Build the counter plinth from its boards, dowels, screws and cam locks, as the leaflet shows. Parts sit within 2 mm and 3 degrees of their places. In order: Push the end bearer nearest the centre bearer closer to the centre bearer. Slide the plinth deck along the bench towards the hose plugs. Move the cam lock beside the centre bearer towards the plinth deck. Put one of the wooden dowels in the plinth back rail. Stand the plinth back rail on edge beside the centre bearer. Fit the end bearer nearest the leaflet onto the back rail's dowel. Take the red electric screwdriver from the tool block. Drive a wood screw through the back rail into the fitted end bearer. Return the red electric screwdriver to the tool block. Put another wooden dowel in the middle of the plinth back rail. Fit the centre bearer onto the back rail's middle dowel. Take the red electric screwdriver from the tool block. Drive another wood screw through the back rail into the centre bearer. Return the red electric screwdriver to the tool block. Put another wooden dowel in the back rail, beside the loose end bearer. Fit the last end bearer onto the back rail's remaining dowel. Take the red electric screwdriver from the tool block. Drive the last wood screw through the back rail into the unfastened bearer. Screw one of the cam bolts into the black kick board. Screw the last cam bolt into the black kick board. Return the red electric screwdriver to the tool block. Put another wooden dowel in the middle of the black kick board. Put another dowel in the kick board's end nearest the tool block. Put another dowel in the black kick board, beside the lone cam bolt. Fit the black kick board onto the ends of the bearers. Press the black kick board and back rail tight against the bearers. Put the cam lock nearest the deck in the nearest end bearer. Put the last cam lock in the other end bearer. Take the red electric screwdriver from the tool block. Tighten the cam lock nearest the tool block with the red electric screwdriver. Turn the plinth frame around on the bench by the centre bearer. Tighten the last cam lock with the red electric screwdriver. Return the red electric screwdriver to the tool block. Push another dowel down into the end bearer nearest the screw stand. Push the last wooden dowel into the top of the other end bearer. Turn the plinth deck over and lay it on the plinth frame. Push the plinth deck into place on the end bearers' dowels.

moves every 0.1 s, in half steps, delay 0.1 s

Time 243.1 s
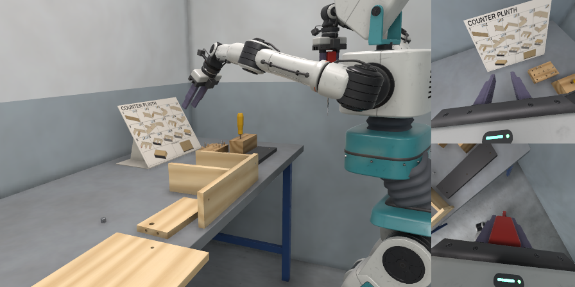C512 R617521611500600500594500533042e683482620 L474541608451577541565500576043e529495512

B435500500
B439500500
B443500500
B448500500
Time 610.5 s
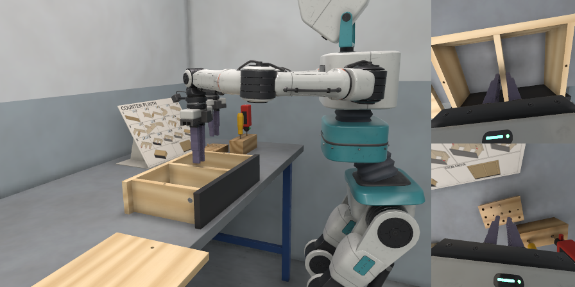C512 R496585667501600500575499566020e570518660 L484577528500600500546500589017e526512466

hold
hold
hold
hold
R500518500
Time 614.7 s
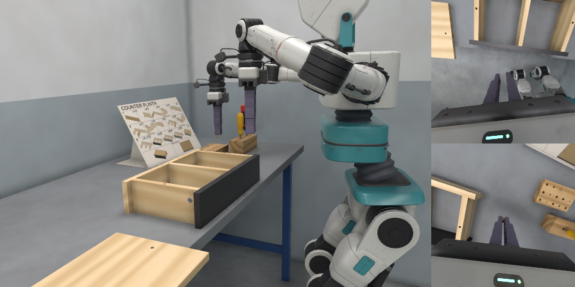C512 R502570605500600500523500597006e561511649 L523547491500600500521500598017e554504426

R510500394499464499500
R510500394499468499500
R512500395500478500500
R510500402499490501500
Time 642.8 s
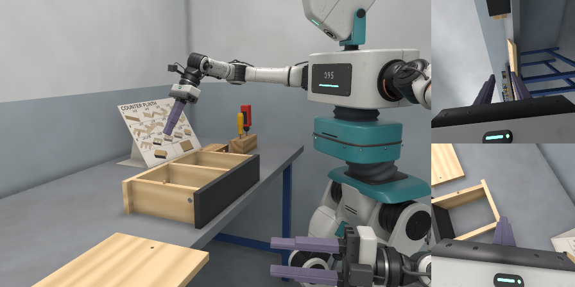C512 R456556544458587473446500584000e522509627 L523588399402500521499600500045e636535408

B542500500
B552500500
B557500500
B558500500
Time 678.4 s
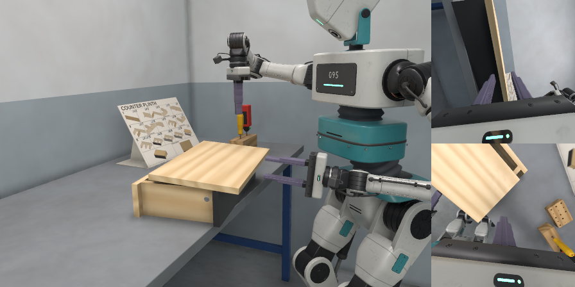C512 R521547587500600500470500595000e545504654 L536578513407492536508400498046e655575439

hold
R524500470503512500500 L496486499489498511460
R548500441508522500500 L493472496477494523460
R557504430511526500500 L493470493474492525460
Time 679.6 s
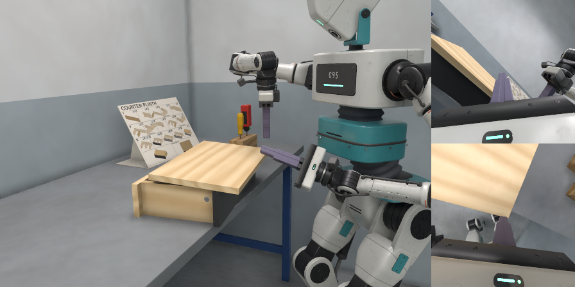C512 R545567560504599517517483597000e526500624 L533562511412467535546423544000e649576439

R533568462506526500500 L499468499474490528500
R520542477503516500500 L500462500470488535500
R506514492 L503454500466486542500
L506450503462484547500
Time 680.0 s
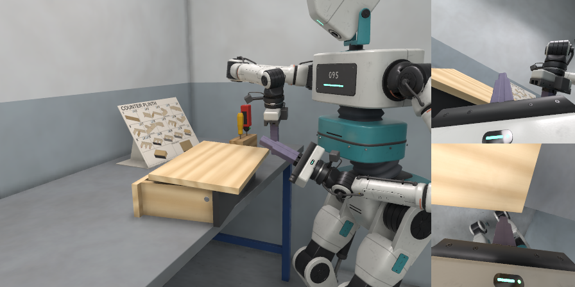C512 R551578553506598520531479593000e522506611 L533555511419454536558448563000e645576438

R500500500500500500500 L507450504462484547500
L507452504463482548500
L511456506466482551500
L513460507467482549500e462496493
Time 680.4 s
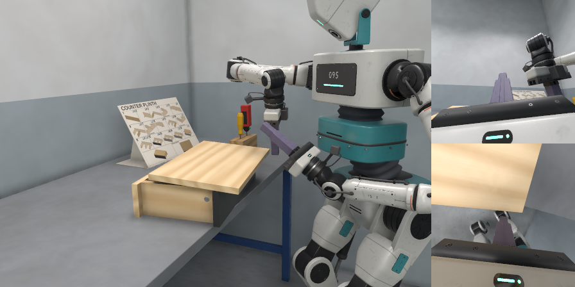C512 R551578553506598520531479593000e522506610 L535544512433439542559491580000e639576437

L516462507469482551500e463494491
L520462509467482552500
L520466511470484552500
L520470511473484552500
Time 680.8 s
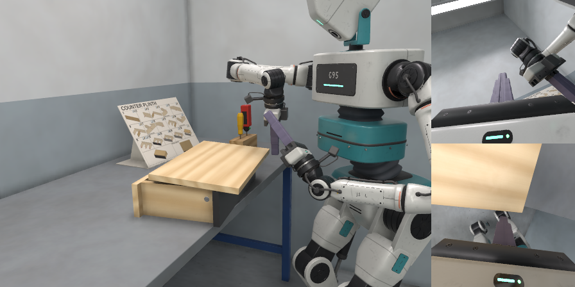C512 R551578553506598520531479593000e522506611 L539535514454428552543533584000e631575436

L523476511474484554500
L525480511474484556500
L525482511476484558500
L525488511479486558500
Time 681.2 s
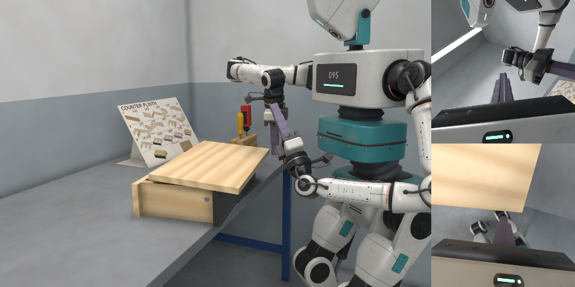C512 R551578553506598520531479593000e522506611 L544530517481425564507564577000e622574436

L525492511480486556500
L524498510481488558500
L524502510483490559500e458484500
L525508509483490559500
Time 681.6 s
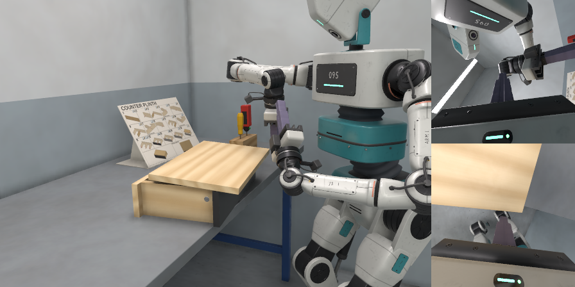C512 R551578553506598520531479593000e522506611 L549529519504432573474570567000e615573437

L524512507483492559500
L521514507484494561500
L520520506486494562500
L520526503487498561500
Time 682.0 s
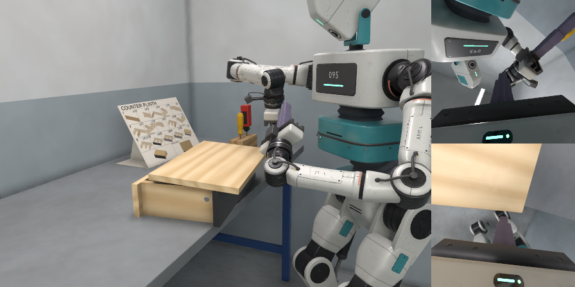C512 R551578553506598520531479593000e522506611 L555533521530452582436554555000e604568437

L518530499487502561500
L514534497486502562500
L510536496487502564500
L507540493488506562500
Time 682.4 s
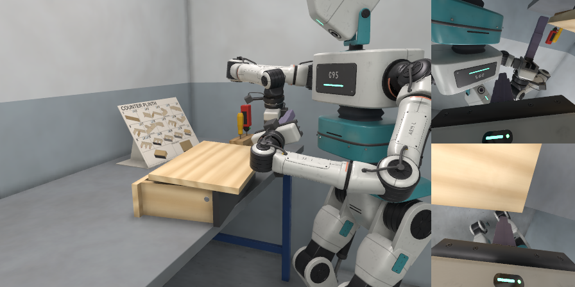C512 R551578553506598520531479593000e522506611 L558540520547479586418524551000e596564438

L504542490487510561500e463468500
L500546486486512559500e465466498
L496550482486514559500e469470500
L492550480487516561500e473462493
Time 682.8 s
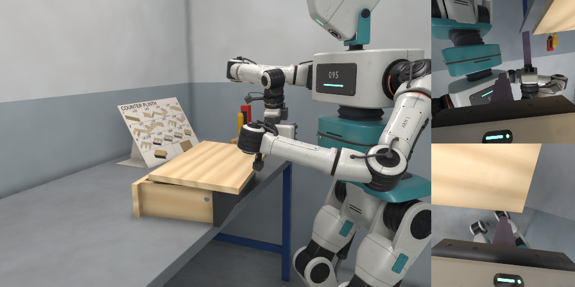C512 R551578553506598520531479593000e522506611 L558549518556508582418495557000e591559438

L489548477487518561500e475450483
L483548472484520558500e475438477
L478552466481524555500e476428476
L473550462481526555500e479428479
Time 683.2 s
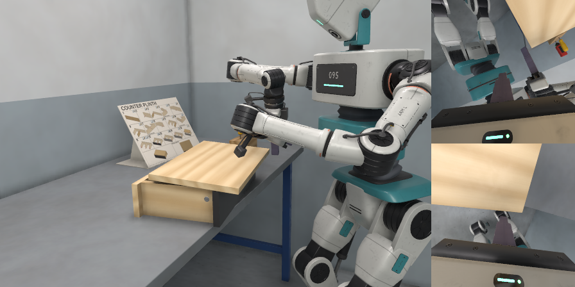C512 R551578553506598520531479593000e522506611 L555560512556542571436469570000e585548435

L469546460480526554500e487444484
L465544456479528552500e490452490
L462542453474530551500e492452491
L459538448472530548500e492458494
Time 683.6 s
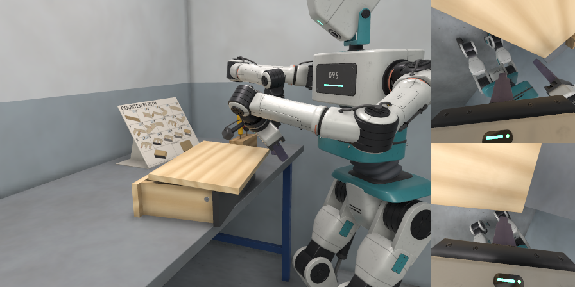C512 R551578553506598520531479593000e522506611 L548570502546573550467461586000e581535432

L454532445470532547500e492464497
L451526442469534545500
L451520442466534542500
L449512438463532539500e494450497
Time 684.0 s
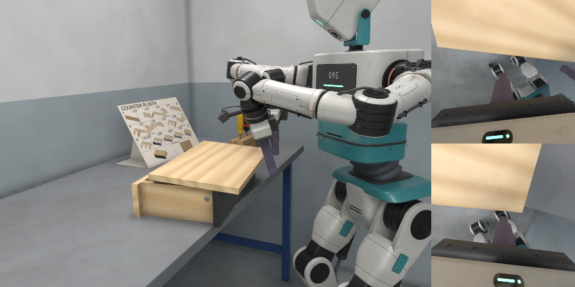C512 R551578553506598520531479593000e522506611 L537577488522596517506481598000e579526431

L447508435460532537500e496450499
L445502433457530534500e494464503
L449498440459528532500e499472499
Re501498501 L468498462474518520500e501486499
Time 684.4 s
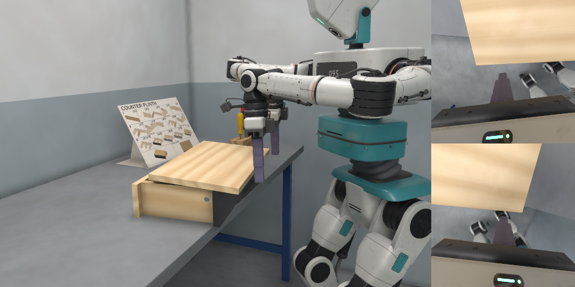C512 R551579553507598520531479593000e522505611 L527578476500599487527512596000e579518430

hold
hold
L501502501500500500500
hold
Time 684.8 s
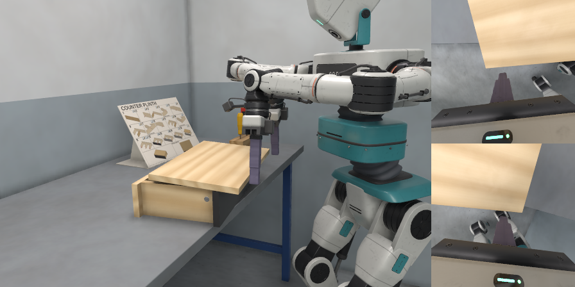C512 R551578553506598520531479593000e522505611 L524578472494598480531521593000e579516430

hold
hold
hold
R499500499
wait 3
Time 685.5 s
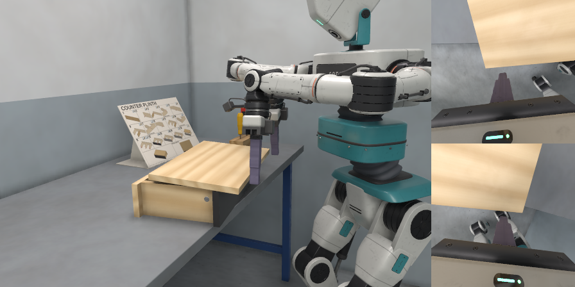C512 R551578553506598520531479593000e522505610 L524578472494598480531521593000e579516430

R496512501 L497512500
R492524503 L493522501
R490528504 L490528501
R489526506 L490526501
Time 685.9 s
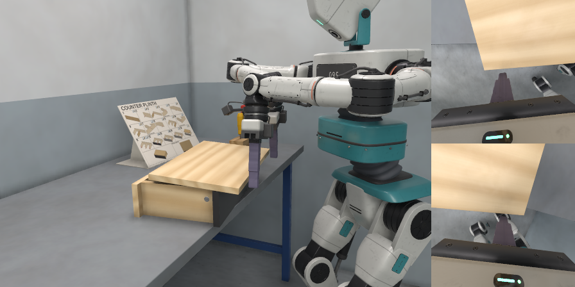C512 R550582553506598520531479593000e522506611 L523581473494598480531521593000e578517431

R486514506 L490518504
R484504504 L487508504
R482500504 L484502504
R480500506 L483500506
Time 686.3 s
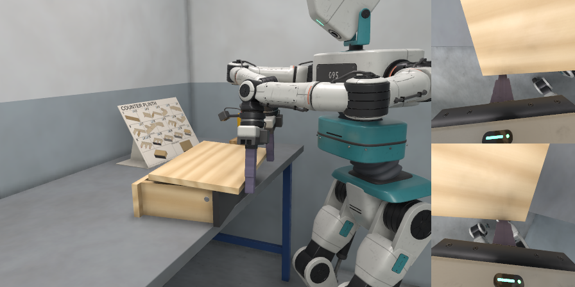C512 R547584554507598520531479593000e522508613 L520584473494598480531521593000e577519432

R476500504 L482500504
R473502504 L482500504
R476502504 L482500504
R477500506 L482500504
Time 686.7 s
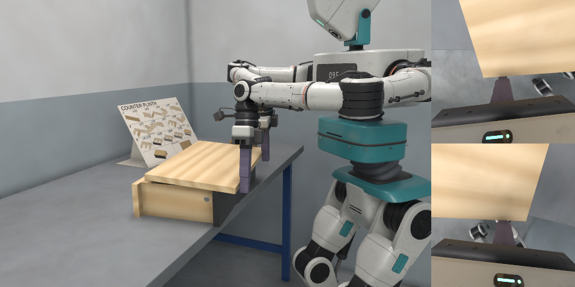C512 R542584555507598520531479593000e523509615 L516584474494598480531521593000e574519435

R477500506 L479500504
R479500504 L479502504
R486500503500502500500 L480502506
L482502504
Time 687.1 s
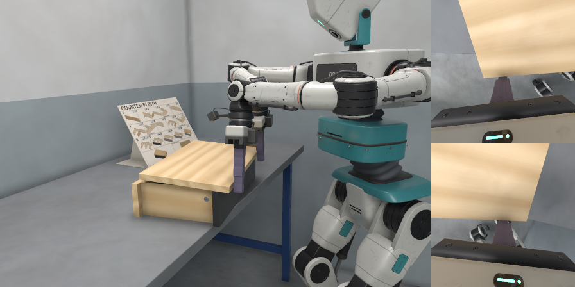C512 R538584556507598520531479593000e523509616 L513584475494598480531521593000e573519438

hold
hold
hold
R496500501 L496500504
R493502504 L491500506
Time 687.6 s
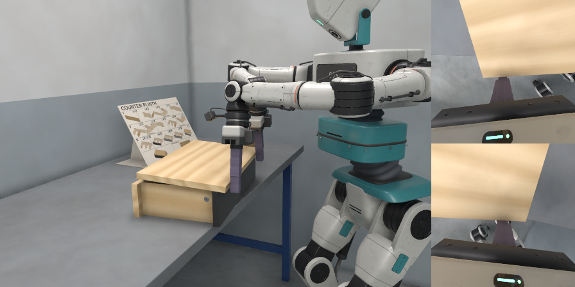C512 R538584556507598520531479593000e523509617 L511584475494598480531521593000e571519439

R491502506 L490500507
R490502507 L490500507
R489500506 L491502506
R489500506 L491502506
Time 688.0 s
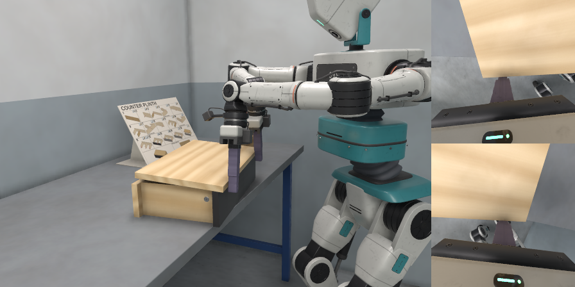C512 R537584557507598520531479593000e524509618 L510584476494598480531521593000e571519440

R490500504 L491502506
R492500503 L491502506
R492500503 L493502504
R492502503 L493500504
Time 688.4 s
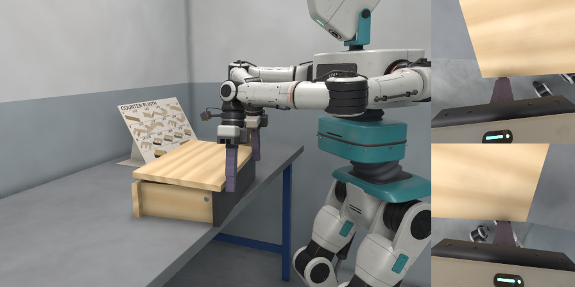C512 R535584558507598520532479593000e524509619 L508584477494598480531521593000e569518442

R492502503 L492504503
R490502504 L490504504
R489502506500500500500 L493504504500500500500
R490502504 L490500504
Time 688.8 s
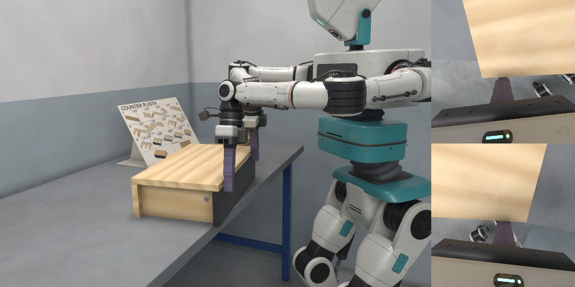C512 R534584558507598520531479593000e524509619 L507585477494598480531521593000e569519443

R490502504 L489502503
R494500503 L490500504
R504498499 L494500503
R513494496 L499500501
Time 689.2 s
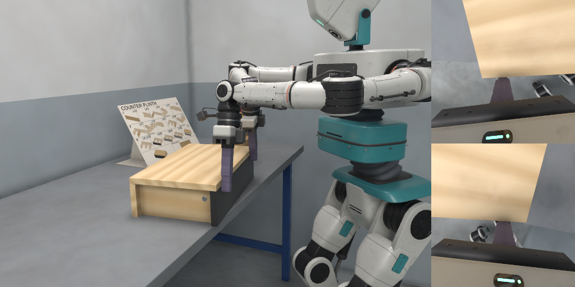C512 R533584559507598520531479593000e524509620 L505585478493598480531521593000e568519444

R517492494 L504496499
R517492494 L511492497
R510494496 L518492493
L518492493
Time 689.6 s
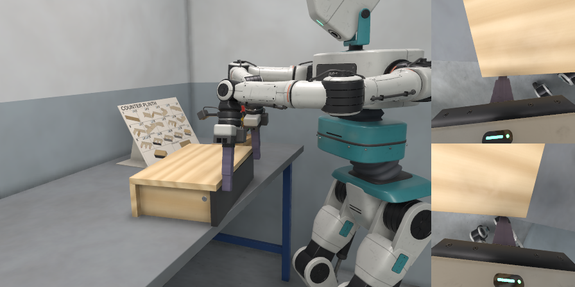C512 R536583558507598520531479593000e524508619 L506584478493598480531521593000e569518443

hold
hold
L500500500
R501500499
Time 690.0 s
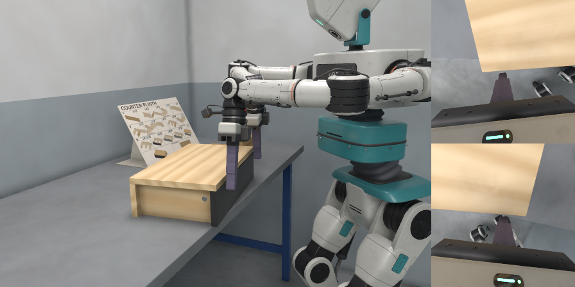C512 R536583558507598520531479593000e524508619 L508583477493598480531521593000e570518441

R501494499500502500500 L500492500501498501500
R499458499497514503500 L499458501504492507500
R493426501491528506500e514458528 L490426504510486513500
R477430511490534507500 L466426511514482517500
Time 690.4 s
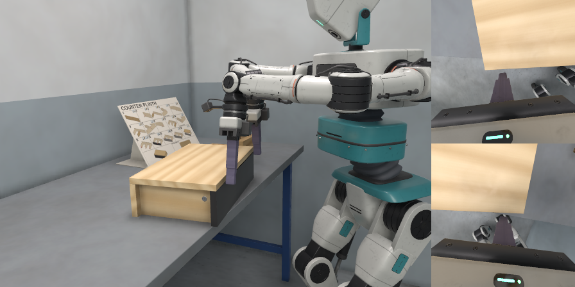C512 R535574557506599516542483589000e525504621 L507574477489598484525519595000e571514439

R455452522491534506500 L439446515515480518500
R431478532491534506500 L416472521514480517500
R418494539493534507500 L407490522513482516500
R411500543493534507500 L401498525513484516500
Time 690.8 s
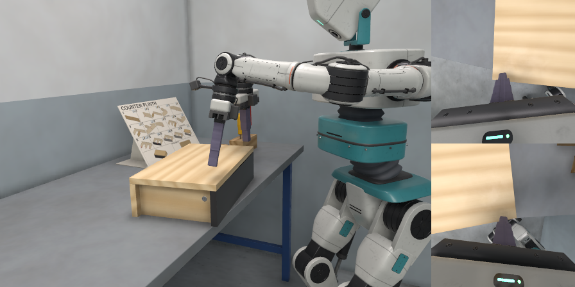C512 R524567562505600508562490578000e529502630 L494567480480597491510511599000e569512442

R409500545493534507500 L399500524511484517500
R409502545491534508500 L401500522513484518500
R416502541491532508500 L409500522511484517500
R448500524494520506500 L443502514506490511500
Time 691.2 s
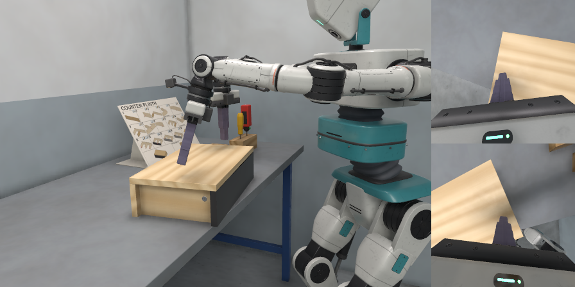C512 R504568572502600501580498560000e533504639 L472566485469595497497502600000e562512456

L479500504
hold
hold
R500500500
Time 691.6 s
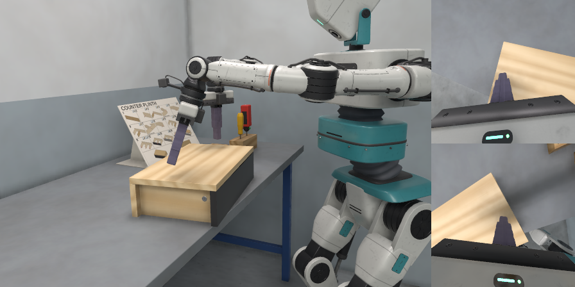C512 R500568574500600499583500555000e534505641 L468566486466594498494500600000e560512462

hold
R500506500 L500506500
R503516500 L500518500
R503524500 L500524500
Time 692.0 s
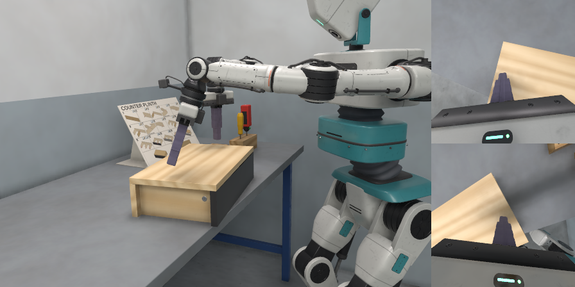C512 R500569574500600500583500555000e534505641 L467567487466594498494500600000e560512462

R500524500 L500526500
R500520500e500500500 L500522500
R500516500 L500516500
R500512500 L500512500
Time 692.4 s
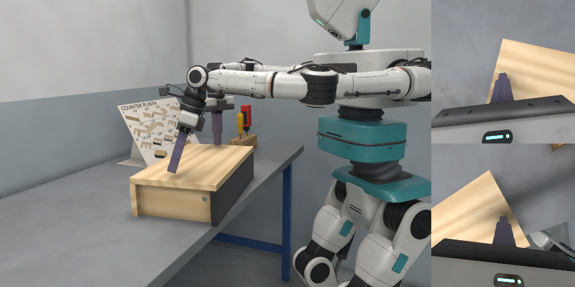C512 R500574574500600500583500555000e534506641 L467573487466594498494500600000e560515462

R500510500 L500512500
R500512500 L500512500
R500512500 L500512500
R500514500 L499512499
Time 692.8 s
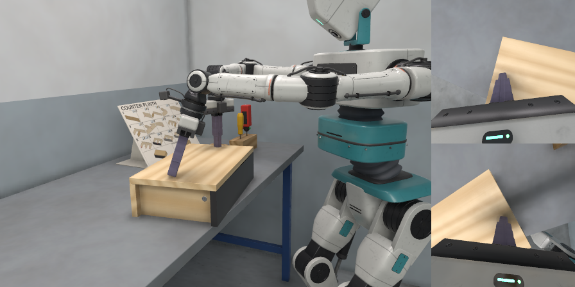C512 R500575574500600500583500555000e534507641 L468575487466594498494500600000e560516462

R500520500 L499514499
R500522500 L499520499
R500526500 L499526499
R500526500501500499500 L499526499
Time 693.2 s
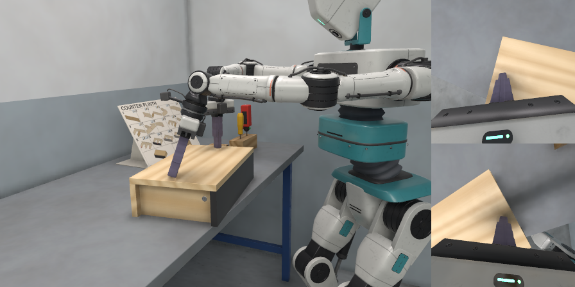C512 R500576574499600499583501555000e534508641 L468575487465594498494500600000e561517461

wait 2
R500530500 L499530499
R500532500 L499532499
L499534499
L499536499
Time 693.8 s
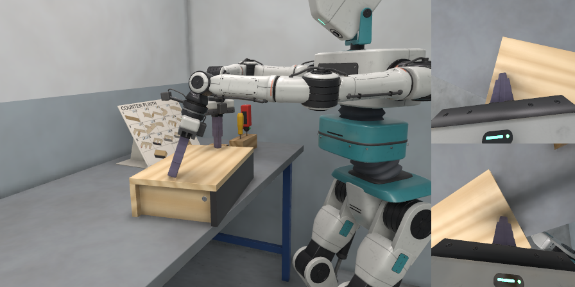C512 R500576574499600499583501555000e534508641 L468575487464593498494500600000e561517461

L499538499
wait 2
R500522500 L499528499
R501512499 L499516499
R501498499 L499504499
R501480499500500500540 L499488499501500499540
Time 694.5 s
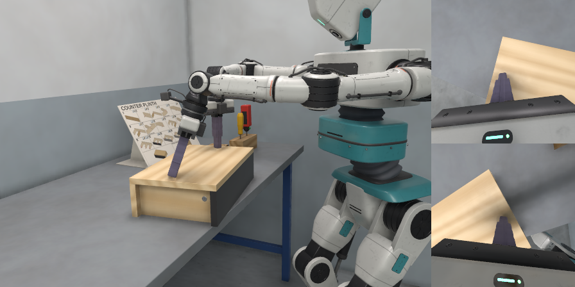C512 R500576574500600500583500555000e534508641 L468575487465594498494500600000e561517461

R500450500500500500540 L499456499500500500540
R503428503500500500540 L503428500500500500540
R513424504500500500540 L511420506500500500540
R524430507500500500536 L524426507500500500540
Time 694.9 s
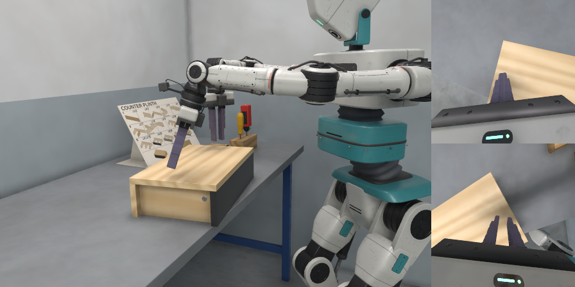C512 R501567574500600500583500555034e534505641 L468566487466594498494500600000e560512462

R541440513e518474518 L541438513500500500540
R554450517 L554448517500500500532e513486462
R561456519 L562454517e519488459
R559462517 L559460517e517484466
